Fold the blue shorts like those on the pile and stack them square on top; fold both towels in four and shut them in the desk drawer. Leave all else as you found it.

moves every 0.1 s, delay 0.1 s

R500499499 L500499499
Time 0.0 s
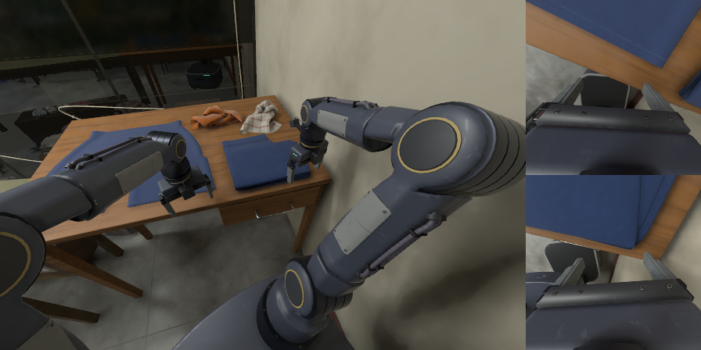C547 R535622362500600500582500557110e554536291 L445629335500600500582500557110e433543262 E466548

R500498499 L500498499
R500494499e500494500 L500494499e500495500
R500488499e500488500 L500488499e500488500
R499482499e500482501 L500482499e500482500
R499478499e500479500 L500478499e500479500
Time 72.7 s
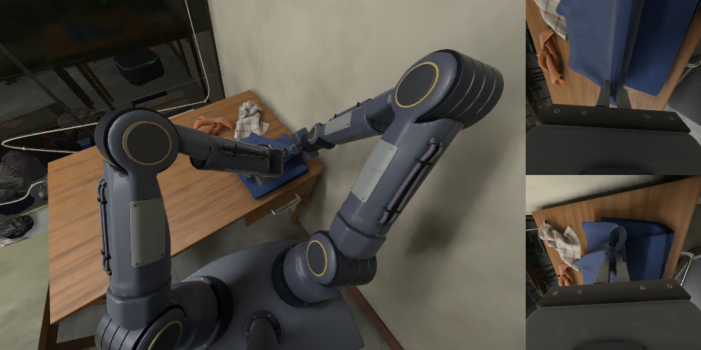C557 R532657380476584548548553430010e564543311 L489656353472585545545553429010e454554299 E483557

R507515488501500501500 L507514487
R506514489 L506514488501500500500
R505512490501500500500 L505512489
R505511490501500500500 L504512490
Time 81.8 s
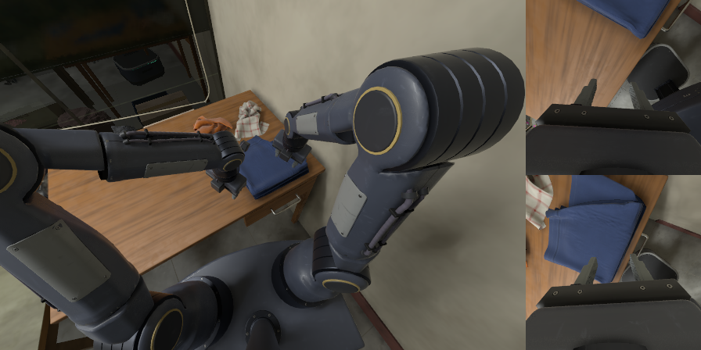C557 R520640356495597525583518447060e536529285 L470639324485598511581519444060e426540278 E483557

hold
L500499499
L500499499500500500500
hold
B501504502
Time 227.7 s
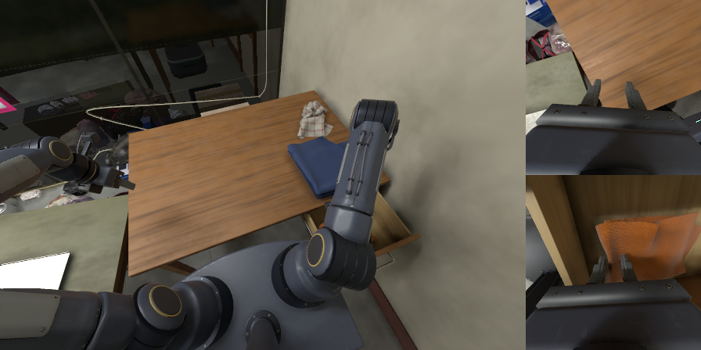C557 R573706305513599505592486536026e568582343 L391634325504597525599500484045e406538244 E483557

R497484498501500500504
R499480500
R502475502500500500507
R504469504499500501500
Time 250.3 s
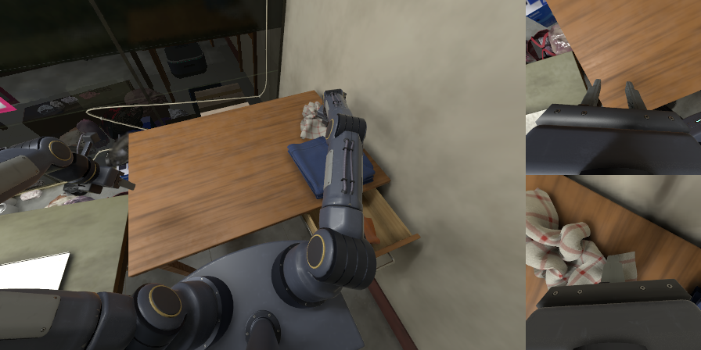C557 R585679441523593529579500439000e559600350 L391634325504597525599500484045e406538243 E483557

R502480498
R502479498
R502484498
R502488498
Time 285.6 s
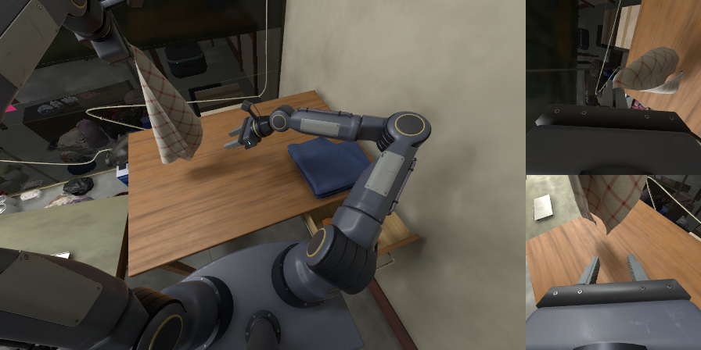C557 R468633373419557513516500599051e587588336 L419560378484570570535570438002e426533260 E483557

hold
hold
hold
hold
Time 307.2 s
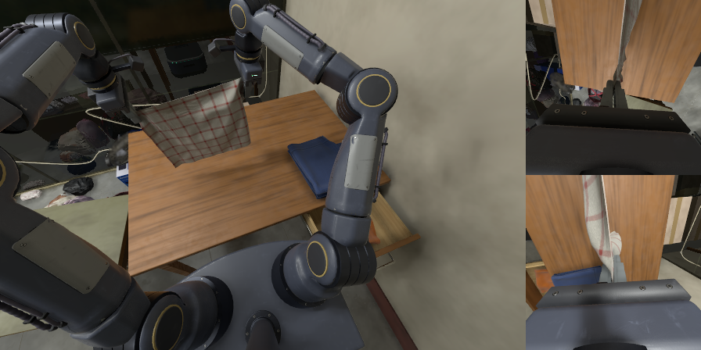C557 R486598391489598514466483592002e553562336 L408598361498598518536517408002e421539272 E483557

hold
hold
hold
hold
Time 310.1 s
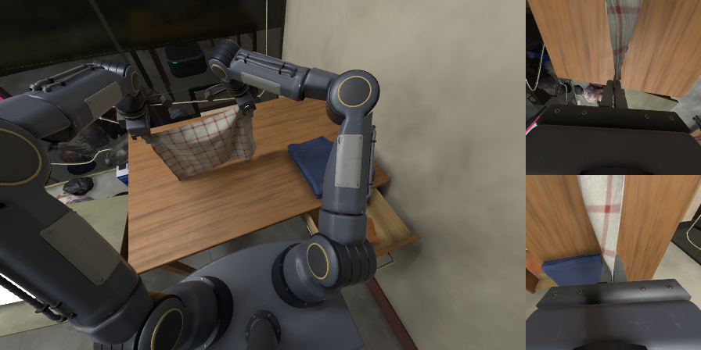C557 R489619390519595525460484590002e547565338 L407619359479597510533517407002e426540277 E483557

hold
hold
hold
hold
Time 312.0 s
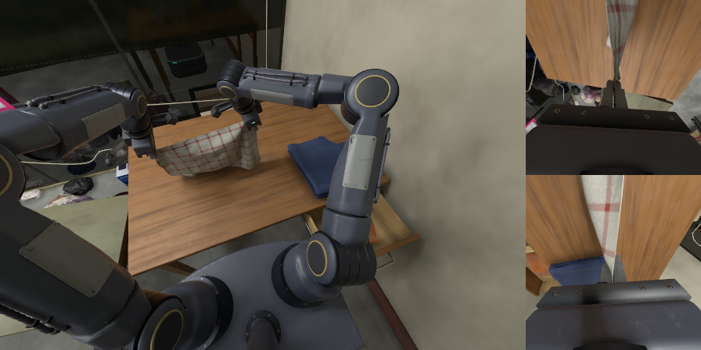C557 R493626380519595526460483590002e554563336 L411627348479597511533517407002e425537271 E483557

R507515479e510499497 L508514479
R508515478499500500500 L508516478499500499500
R509516477 L509517477
R509516477499500501500 L509516476
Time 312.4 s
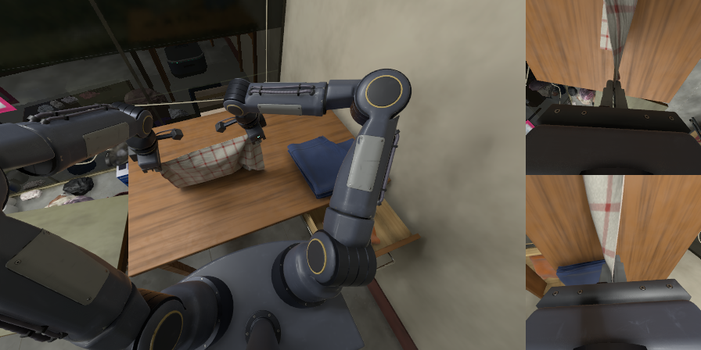C557 R497633371519595525460484590002e559562335 L414633339480597510533516407002e425535267 E483557

R509517476499500501500 L509517475499500500500
R509517476 L509517476
R509517477499500500500 L509517477
R508516478e507503500 L508516477499500499500
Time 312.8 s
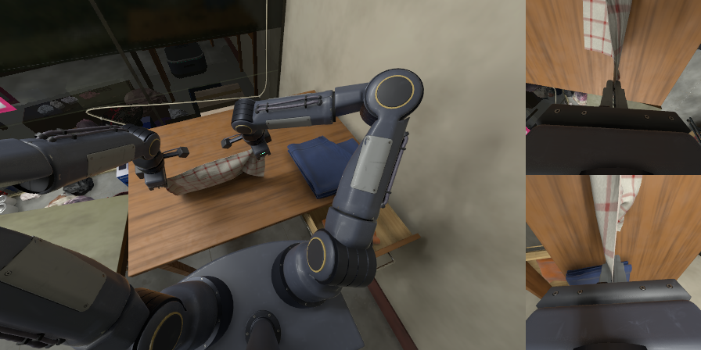C557 R500641361518595524460485590002e562561333 L418641329480598509533516407002e426534264 E483557

R508516478499501501500 L508515478
R507514480 L507514480
R507513482499500500500 L507513482499500500500
R506511483 L506512484
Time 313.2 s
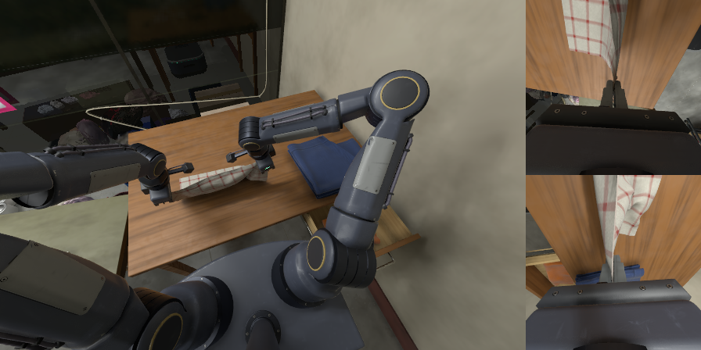C557 R504648353518596523461485591002e565561332 L421648320480598508533515407002e426534262 E483557

R505510485499500500500 L505510486
R504508489 L504508488
R503505492499500501500 L503505492
R502503494 L502503494
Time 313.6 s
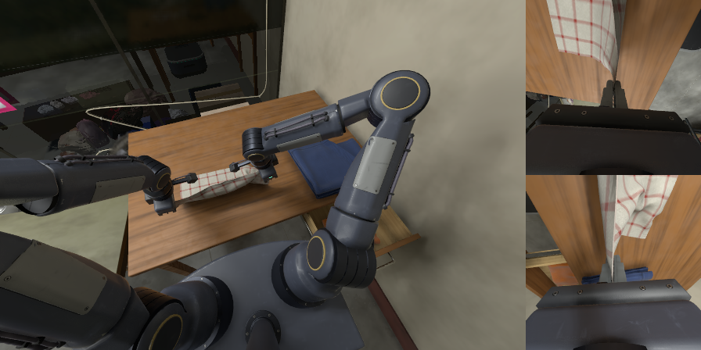C557 R506652347518596522461486591002e566561332 L423652315480598508533514407002e427533262 E483557

hold
hold
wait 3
L501500500
hold
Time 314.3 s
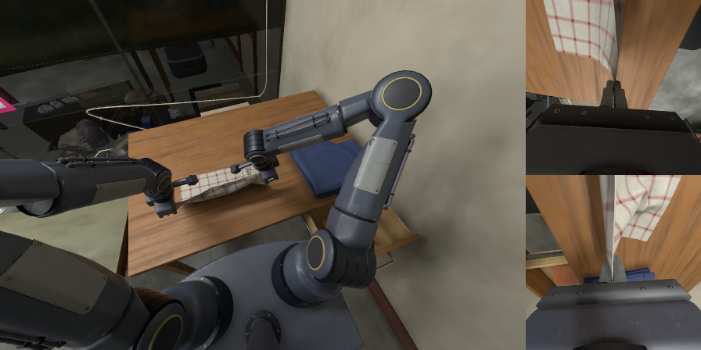C557 R506653346517596521461487591002e566561332 L424653314481598508533514407002e427533262 E483557

hold
L500499499
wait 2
R501499498500500499500 L501499498499500500500
R502499497 L501499496
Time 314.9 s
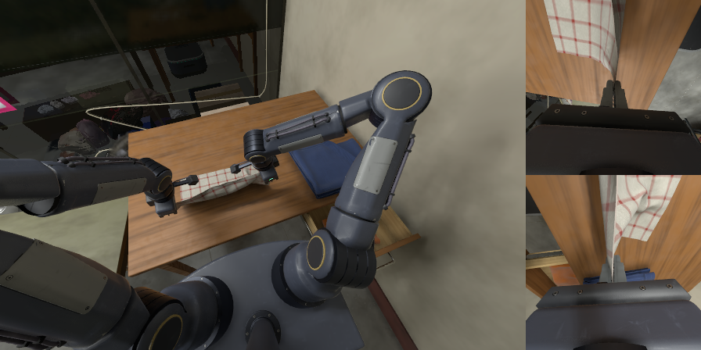C557 R506653346517596521461487591002e566561332 L424653315481598507533514407002e427533263 E483557

R503498496500500498500 L502498494498500501500
R504497494499501497500 L503498492497499502500
R504497492498501497500 L504498491496499503500
R505497492498501497500 L504497489496500503500
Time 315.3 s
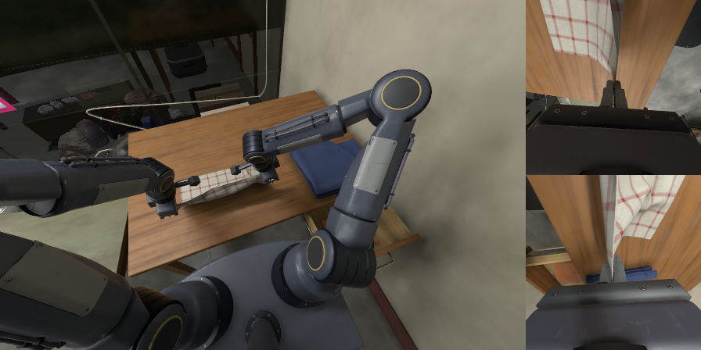C557 R508652345521596520462489592002e565561332 L425652312479598504534511407002e428533262 E483557

R506497491499501496500 L505497488496500503500
R507497491499501495500e498500502 L505497487495499503500
R507497491498501495500 L505497488495499503500
R507497490498501496500 L505497488495499503500
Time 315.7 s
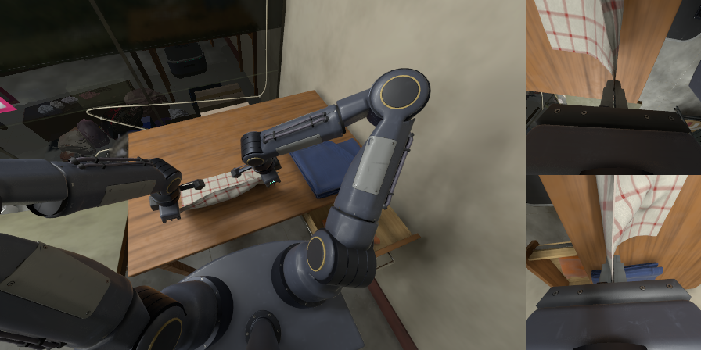C557 R510651341527595518462493592002e564560332 L427651308474597497534507406002e430533262 E483557

R506497490498501496500 L505497488495499503500
R506497492498501496500 L505497489496499503500
R505497493499501497500 L504497490496499502500
R505497494499501497500 L503498492497500502500
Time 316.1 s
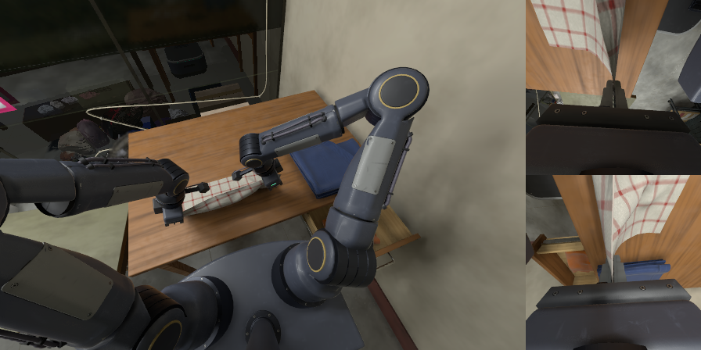C557 R513650338533593514464498593002e563559331 L429650303470595491535502406002e432532263 E483557

R503498495 L502499494498500501500
R502499496 L502499496498499501500
L501499497
L500499498500500500500
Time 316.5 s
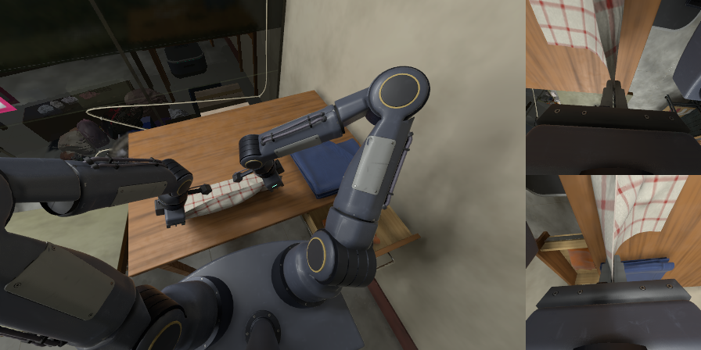C557 R514650336535593513464500593002e563559331 L430650301468594487536499407002e433532263 E483557

hold
hold
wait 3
R499500499
hold
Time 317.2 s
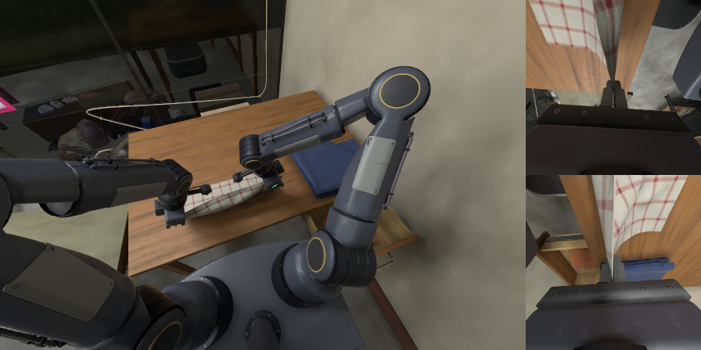C557 R514650336535593513464500593002e563559331 L430650301468594487536500407002e433532263 E483557

hold
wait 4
R501501500499500499500 L500502502
R501503501 L499504505499500500500
R500505503498501499500 L498506508497499500500
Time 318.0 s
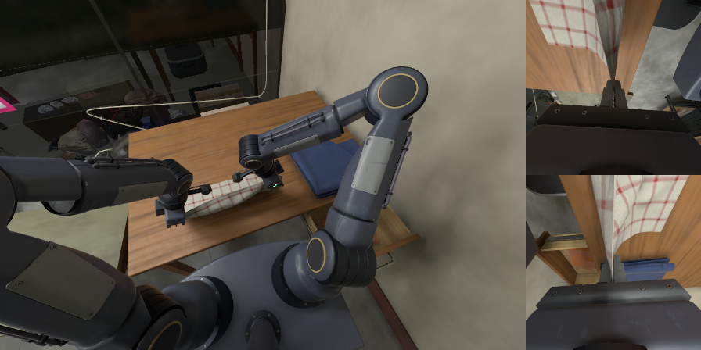C557 R514650336535593513464501593002e563559331 L430650302468594487536499407002e433533264 E483557

R500506505497501499500 L497508510497499500500e507506520
R500507506497501499500 L496508513497499500500e507507521
R500506506497502499500 L496507514496498499500
R499505508496502498500 L496506514495498499500
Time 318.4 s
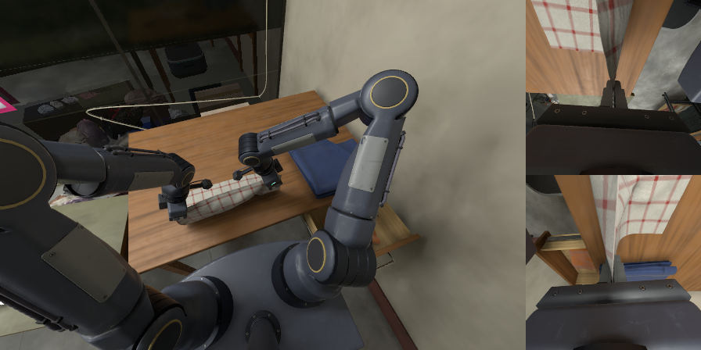C557 R514653339537593508466505594002e562562334 L428654307469593482538495407002e435535271 E483557

R498503510495502498500 L496504515495498499500
R497502513494502498500 L496503516495498499500
R497502515494503498500 L495503517494498498500
R496503515494503498500e494516511 L495503517494497498500
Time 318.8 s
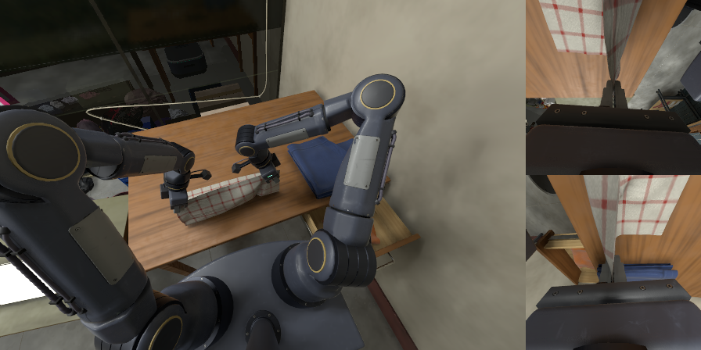C557 R513655344540592499469514594002e560566337 L426656314471592473540487410002e435540280 E483557

R496504515494503497500 L495504516494497498500
R497505514494503497500 L496505515493497498500
R497507514495502497500 L496507515493497499500
R498509514495502497500 L496509514494498499500
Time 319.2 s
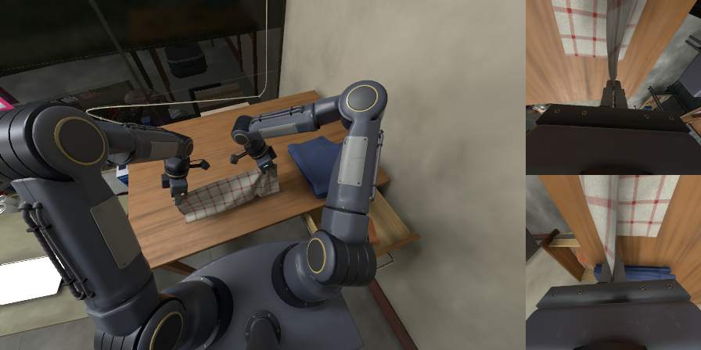C557 R512657351543589489475524594002e557572342 L424658321475589463544476413002e434546289 E483557

R498510513494503497500 L497510513494498498500
R497511511495503497500 L497510513494497498500
R497512511495502497500 L497512512494497499500
R498513511495502498500 L497513511495498498500
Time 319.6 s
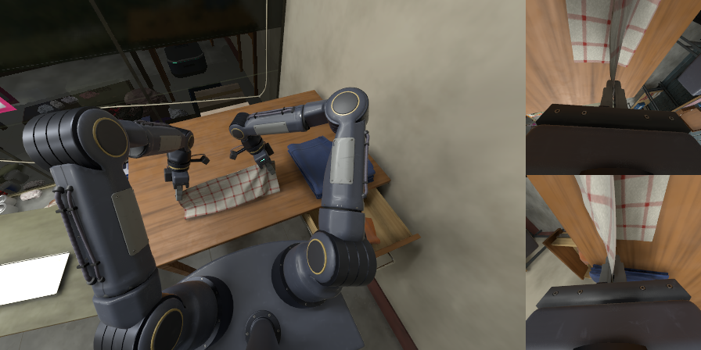C557 R510662357547586480479533592002e552579346 L423662328479586454547467418002e433554299 E483557

R498514510495502498500 L498514510495498498500
R498515509496502498500 L498514509495497498500
R498515508496502498500e490523508 L498515508496498499500
R499512506497502499500e493518506 L498512506497499499500
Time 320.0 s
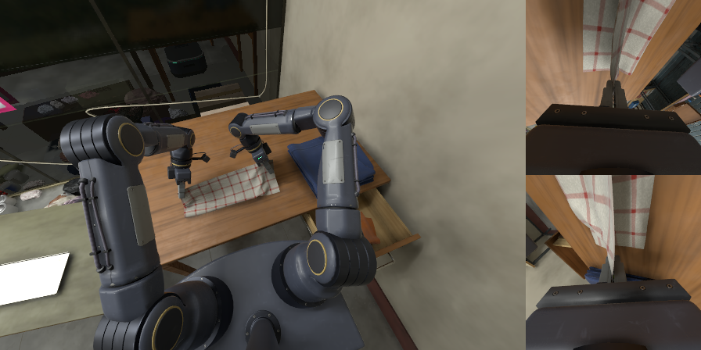C557 R510668361549583472484540590002e547587349 L422669332483583446548459422002e432564306 E483557

R499509503498501499500 L499508504498499499500
R499504501 L499503501499499499500
R500501500500500500500
R500499499
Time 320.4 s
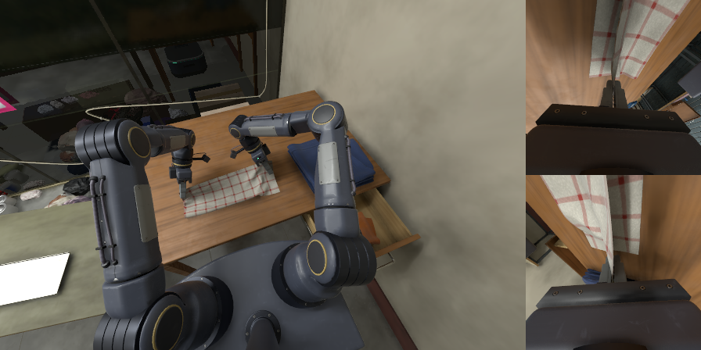C557 R509672363550581469485543589002e545592350 L421672334485581444549457424002e431570310 E483557

L501500499
hold
hold
L500499499
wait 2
R502496495 L501496495
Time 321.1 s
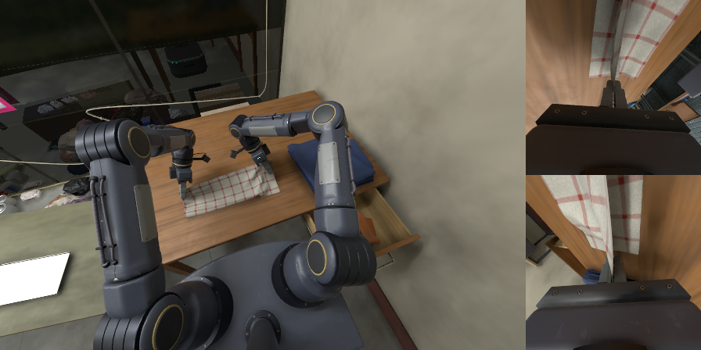C557 R509672363549581469485543589002e545592350 L422672334485581444549457424002e431570310 E483557

R504492491501500501500 L503493490501500501500
R506488485502499501500 L506488483502501501500
R508484480502499501500 L508484478502501501500
R509482478502499501500 L509482476503501501500
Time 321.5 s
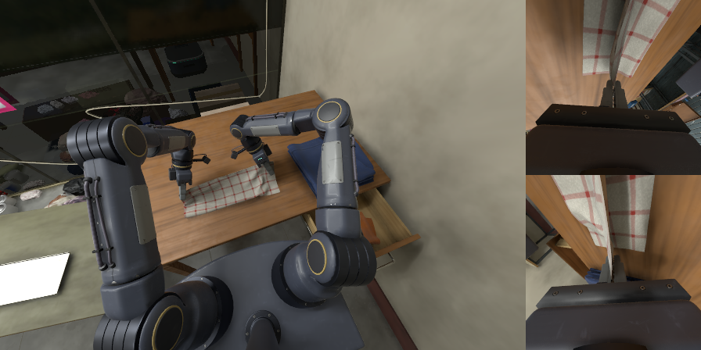C557 R511669359549582470484542590002e548588349 L423669330484582445549458423002e432565307 E483557

R509482478502499501500 L509484476503501501500
R507485482502499500500e513487493 L507486480
R505490488502500500500 L505490486501501500500
R502497494500500500500 L502497493500500500500
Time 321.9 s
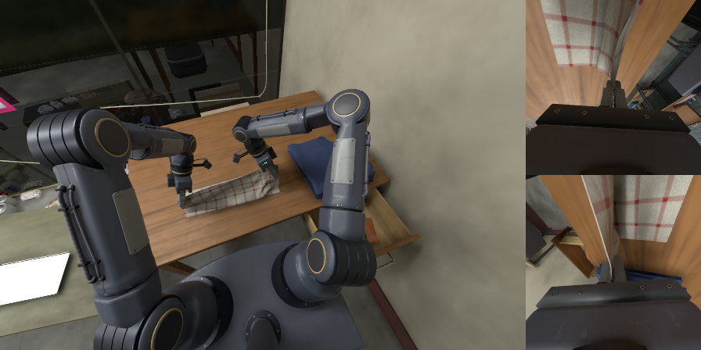C557 R514662351548584474482538591002e554580346 L426663321482584449548462421002e433555299 E483557

R500503498 L500504499499499500500
R499509502498501499500 L499509502497499499500
R499513503497502499500 L499512503497499499500
R498514504496502499500 L498513503497499499500
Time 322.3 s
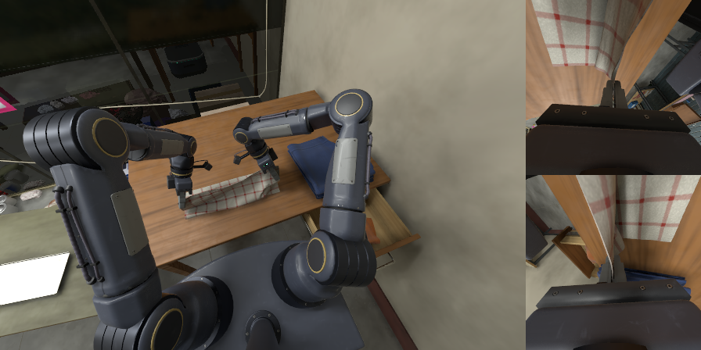C557 R514663350548583473483539591002e554581346 L427664320482583447548461422002e433555300 E483557

R498512504497501499500 L498512504497499498500
R497510506497501499500 L498510506497498498500
R497509507497501499500 L497509507498498499500
R497508509497501499500 L496508509498499499500
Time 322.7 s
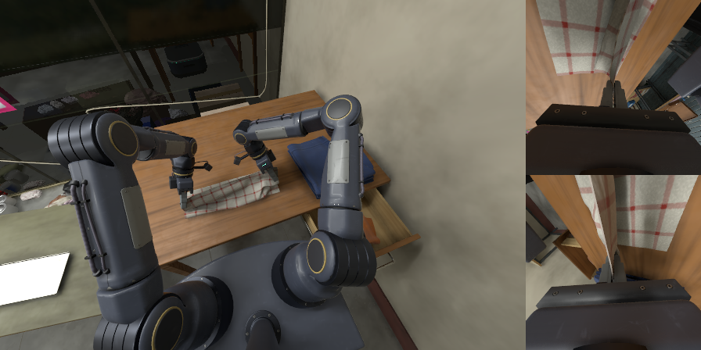C557 R513669353549581468486544589002e551586348 L426669322485581443549456425002e432562304 E483557

R496508511498501499500 L495508511497499499500
R495507512498501499500 L495507512497499499500
R495507512498501499500e484505502 L495506512498499499500
R495506511499501499500 L496505511498499499500
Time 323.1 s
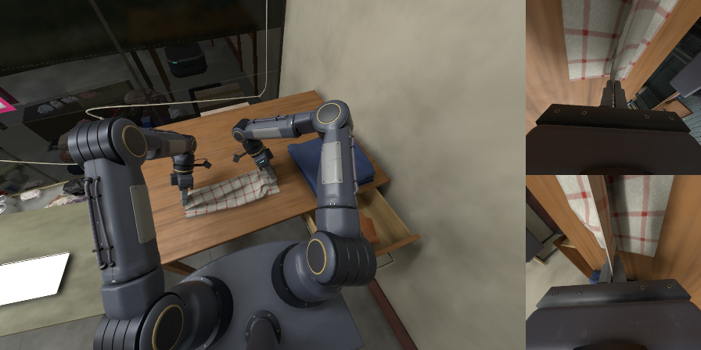C557 R512672357550579464488548587002e547591350 L424673327488579439549452428002e431569309 E483557

R495505512 L496505511
R496505511499500500500 L495505511499499500500
R496505511499500500500 L495505510498499500500
R496503509 L496503508
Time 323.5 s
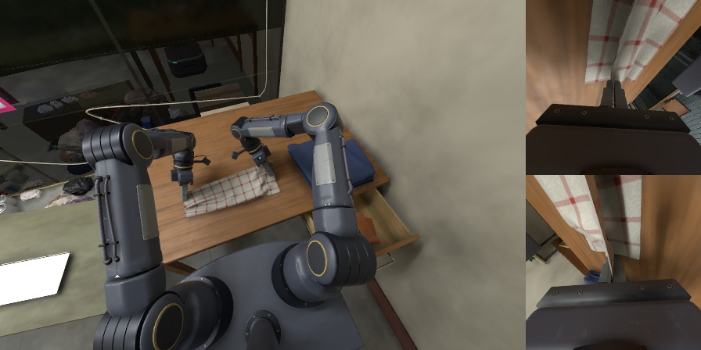C557 R510675363550578462489550586002e541594351 L422675332489577438550450429002e430575312 E483557

R497502505 L498502506
R499500502
L500500500
hold
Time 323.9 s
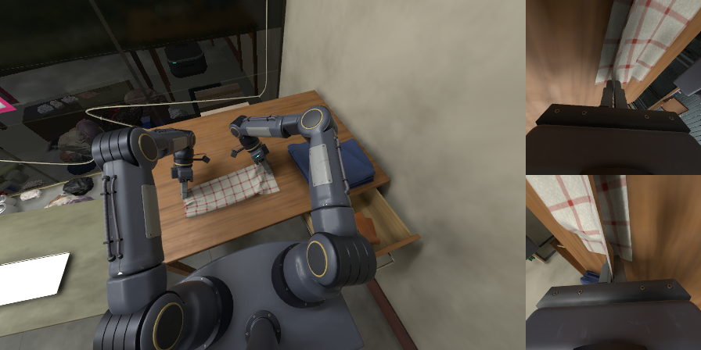C557 R509676366550577461489550586002e539596351 L421676335489576436550449430002e430579314 E483557

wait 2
L500498499
R501495496501500500500 L501494496501500500500
R502489493503499501500 L502489492503501501500
R504481488505498502500 L503482488505502502500e507472487
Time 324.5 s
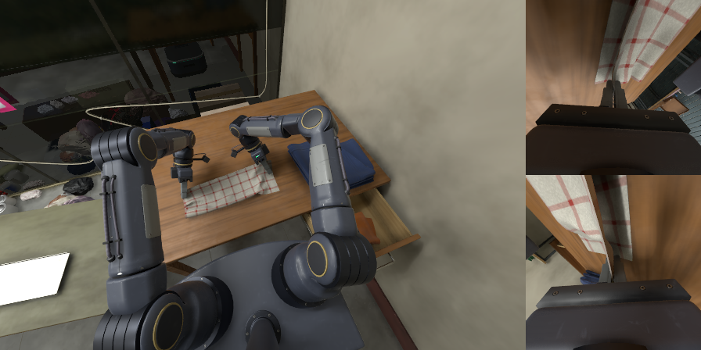C557 R509676365550578462489550586002e539595351 L421676335489577437550449430002e430578313 E483557

R506476484506497502500 L504476484507503502500
R506475482507497502500 L506475482508504503500
R506476481508497503500 L505476481508504503500
R506479481508497504500 L505479480508504503500
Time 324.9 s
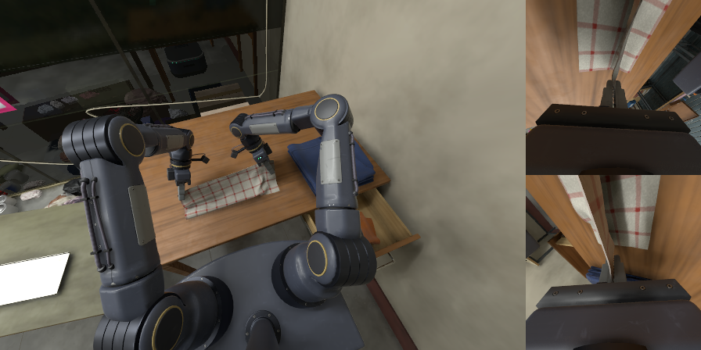C557 R511667360549582471484541590002e546584348 L423667329484582445549458423002e432563305 E483557

R506481480508496504500e519476487 L506481480509504503500
R506483479508496504500 L506482480510504503500
R507485478509496504500 L506483479510504503500
R506488478509496504500 L506487478510504503500
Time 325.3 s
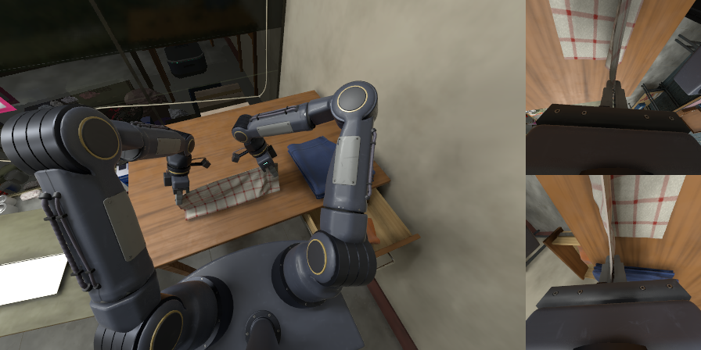C557 R513659351545588484477528593002e554572342 L425659321477588458545472415002e434549293 E483557

R506491478509496504500 L506491478509504503500
R507496478509496504500 L507495479509504503500
R507500478508496504500 L507498480508504503500
R506502479507497503500 L506499480508504503500
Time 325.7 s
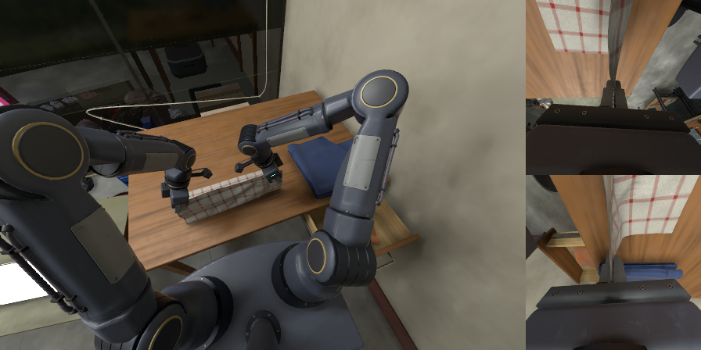C557 R516655342540592500469513594002e560562334 L428655312471592473541486410002e436539280 E483557

R506503479507497503500e505492491 L506500481508503503500
R505504482506498502500e504495494 L505500484506503502500
R505505486504498502500e502497497 L503500488504502501500
R503505491502499501500 L502501493
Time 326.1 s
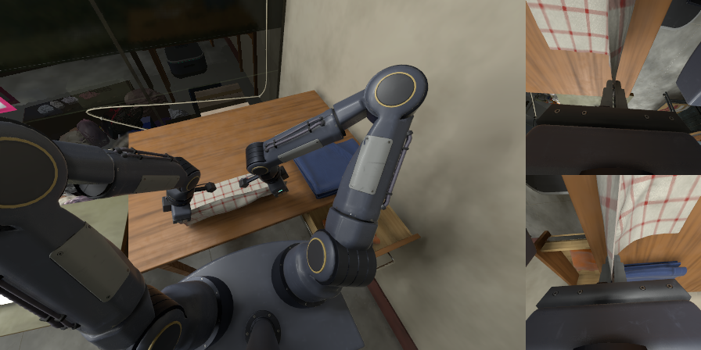C557 R519657334536593511465502594002e562557330 L431654304466593485536498407002e437535272 E483557

R502506493 L501504497501500501500
R501507496 L500506498
R501506498 L500506499500500500500
R500503501498501499500 L499505503499500499500
